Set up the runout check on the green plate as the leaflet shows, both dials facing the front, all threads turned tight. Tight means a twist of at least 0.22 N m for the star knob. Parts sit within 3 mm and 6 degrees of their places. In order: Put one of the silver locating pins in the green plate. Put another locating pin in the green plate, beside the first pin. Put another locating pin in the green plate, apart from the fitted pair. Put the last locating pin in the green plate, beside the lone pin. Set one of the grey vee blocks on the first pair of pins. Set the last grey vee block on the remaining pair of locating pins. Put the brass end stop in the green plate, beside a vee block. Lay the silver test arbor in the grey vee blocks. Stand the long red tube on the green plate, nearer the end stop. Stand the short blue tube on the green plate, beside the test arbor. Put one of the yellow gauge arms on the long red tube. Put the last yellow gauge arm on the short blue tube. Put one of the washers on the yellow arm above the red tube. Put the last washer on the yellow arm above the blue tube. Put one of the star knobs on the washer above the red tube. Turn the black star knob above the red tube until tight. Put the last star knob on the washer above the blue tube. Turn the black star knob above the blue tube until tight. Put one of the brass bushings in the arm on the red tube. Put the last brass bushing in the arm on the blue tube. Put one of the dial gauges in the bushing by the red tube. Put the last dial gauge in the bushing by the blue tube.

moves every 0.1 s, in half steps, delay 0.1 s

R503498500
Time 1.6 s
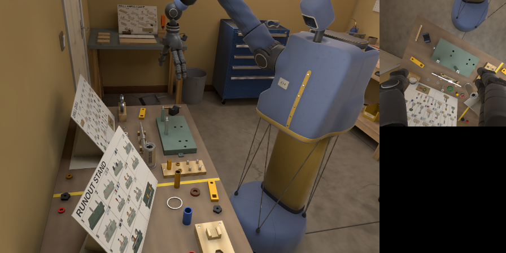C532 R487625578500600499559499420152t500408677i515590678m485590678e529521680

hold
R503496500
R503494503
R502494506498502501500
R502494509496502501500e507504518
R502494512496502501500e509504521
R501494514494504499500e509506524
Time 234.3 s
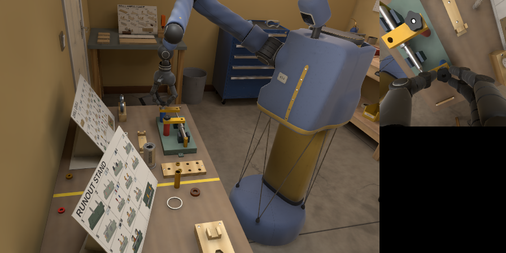C532 R479673580500600499405500531024t500476676i515523677m485523677e505552681

R504504499
R503510500t500505499i500494498m500495498
R502512499
R502510499
hold
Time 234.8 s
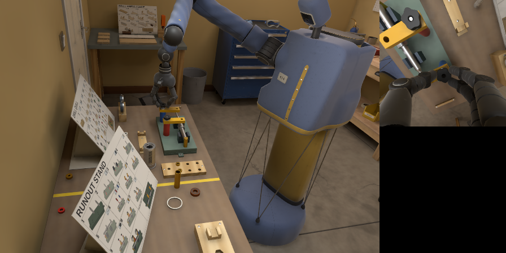C532 R480675580500600499405500531024t500476676i515522677m485523677e504554681

hold
R503498497500540500500t500507498m500495499
R503498497500582500500t500509497i500493498m500493498
R500498497500598500500t500509497e491520502
R500498497500598500500m500492498
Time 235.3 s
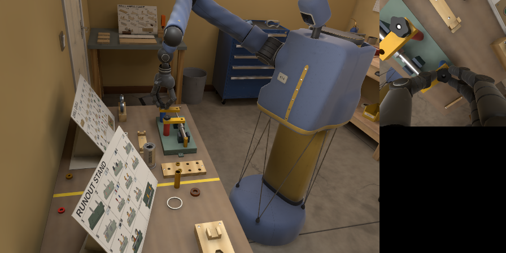C532 R479675580500600499430501571023t500476676i515522677m485523677e503556682

R502498499500600500500
R502498499500600500500e493520503
R502498499501600502500
R502498499501598502500
R502498499498598501500e492520506
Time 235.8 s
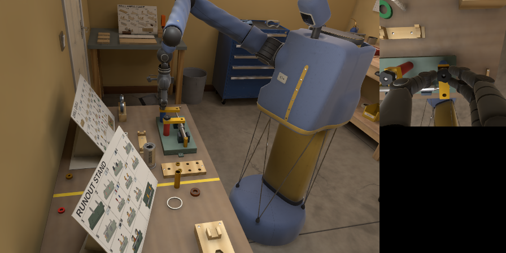C532 R479675580500600500514500599023t500477676i515522677m485523677e501561682

R503498500498598501500
R503498500500598500500
R503498500500598500500e494518502
R504498499500598500500
R504498499500598500500e495516504
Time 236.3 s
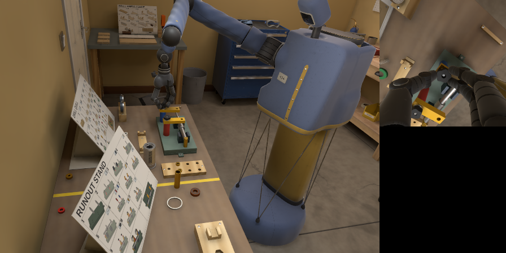C532 R479675580500600499583500556023t500476676i515522677m485522677e499565684

R504498499500598500500
R504498499500598500500
R504498499500598500500e495516504
R504498499500598500500
R506498498500596503500
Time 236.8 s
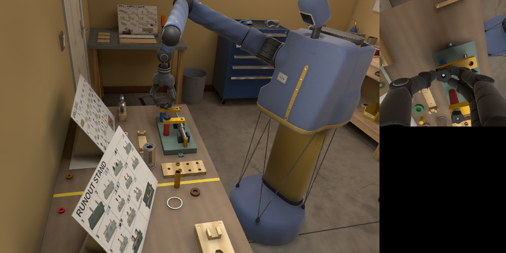C532 R479675580500600500595500468023t500476676i515521677m485522677e499568685

R506498498498594501500e495516504
R506498498500594500500
R506498498500594500500e496512501
R506498498500592500500i500495499m500494498e498506501
R506496498500590500500e504486499
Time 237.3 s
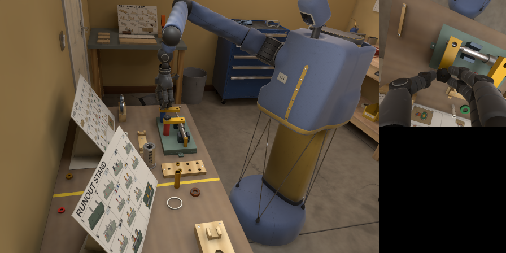C532 R479676581500600500527500404023t500475676i515521677m485521677e498571685

R506496498500590500500e504486499
R506498498498592501500
R505498496498594501500e497514505
R505498496500594500500
R505496496500592500500e496512501
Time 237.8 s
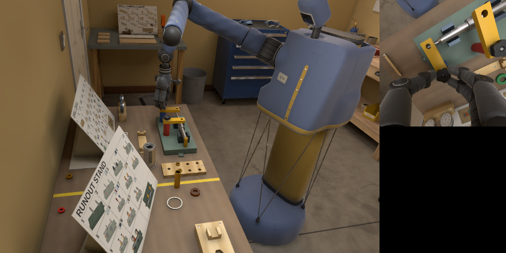C532 R480676580500600500444500417023t500475676i515521677m485522677e498570685

R505496496498592501500
R505498496498594501500e497514505
R505498496500574500500
R505496496500536500500
hold
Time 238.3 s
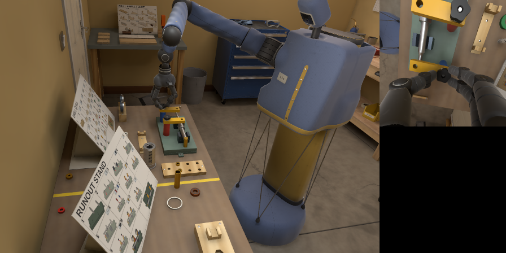C532 R480676580500600500404500470023t500476676i515521677m485522677e497572685

hold
R503498497500494500500t500507498i500496499m500495498e502494499
R503498497500488500500t500502499i500498499m500498499e503488497
R505498496500474500500t500499500i500501500m500501500
R503498497500456500500t500498500i500502500m500502500
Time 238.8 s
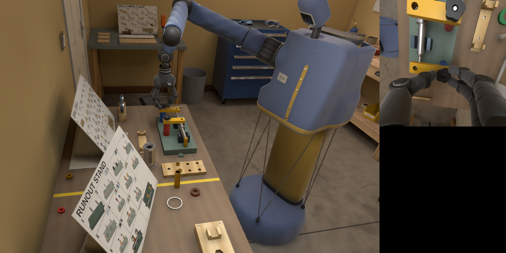C532 R480676580500600500406500466025t500475676i515522677m485523677e498570685

R503498500500432500500t500497500i500503500m500503500e503494500
R503498500500414500500t500496500i500504500m500503500
R503496500500406500500m500503500e504490502
R501496502500404500500i500503500
R501496502500406500500t500499500e503492500
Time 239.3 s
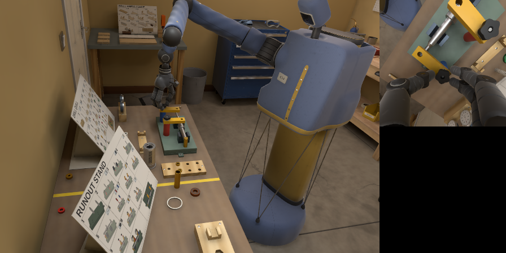C532 R480676580500600500451500413034t500471676i515526677m485527677e499567685

R501498502500406500500i500502500m500501500
R502496499500406500500i500502501m500501501e503490497
R502496499500406500500m500501501
R502496499500406500500t500499500e503488495
R501498502500404500500
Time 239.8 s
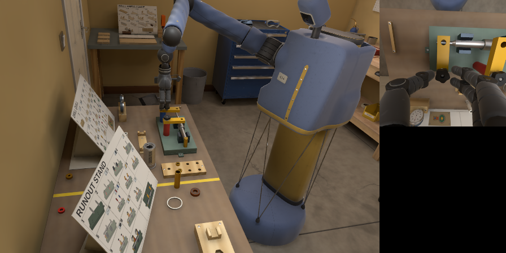C532 R479676580500600499537499407037t500470676i515529678m485529678e500564684

R502496499500404500500
R503498500501406502500e503490495
R502496499501406502500
R503496497500406500500e505486493
R502496499500406500500
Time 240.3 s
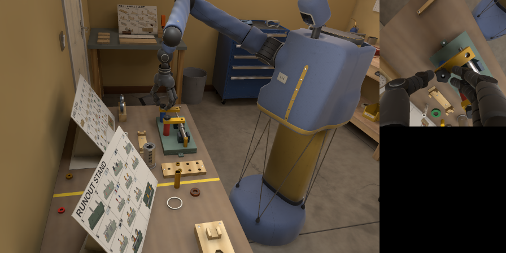C532 R479676580500600499596500471038t500469676i515530678m485529678e501560683

R502496499500404500500
R502498499500404500500e504488492
R503498497500406500500
R503494497500406500500
R504496499500406500500e505486493
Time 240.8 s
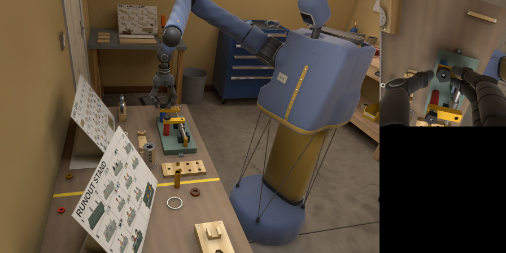C532 R479676580500600499583500556038t500469676i515530678m485529678e503556682

R503496497500406500500
R503496497500404500500
R504498499500402500500e505486493
R504498499500402500500
R504496499500402500500e507482492
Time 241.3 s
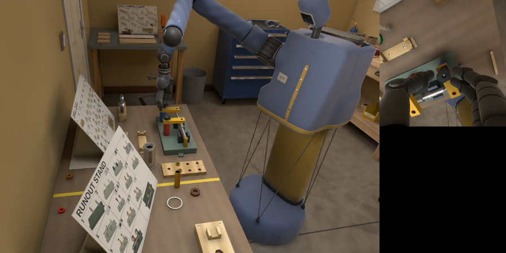C532 R479676580500600500507500600038t500469676i515530678m485529678e505551679

R504496499500402500500
R504496499500400500500e508484494
R504498502500400500500t500501501i500498500m500498500
R506496501500400500500t500501500i500498499m500498499e509482492
R504496502500402500500i500499500m500499500
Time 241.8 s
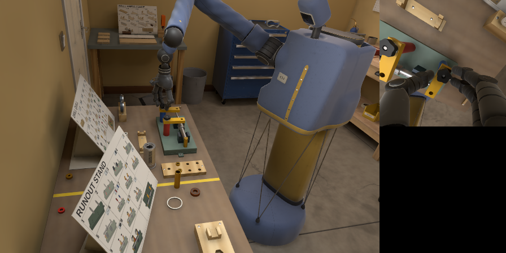C532 R479676580500600500424500565036t500469677i515529678m485528678e507545677

R504496499500428500500t500501500i500499500
R503496500500466500500
hold
Rt500501500i500499500m500499500
Rt500505500i500495500m500495500
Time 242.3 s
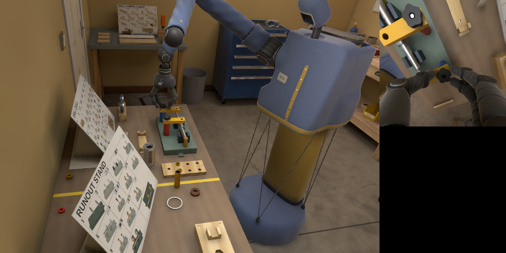C532 R480676580500600500404500527034t500471677i515527678m485528678e508543676

Rm500495500
Rt500505500i500495500m500495500
Rt500501500i500499500m500499500
Rt500504499i500498499m500496499
Rt500507497i500495498m500494498
R503498497500526500500e482534512
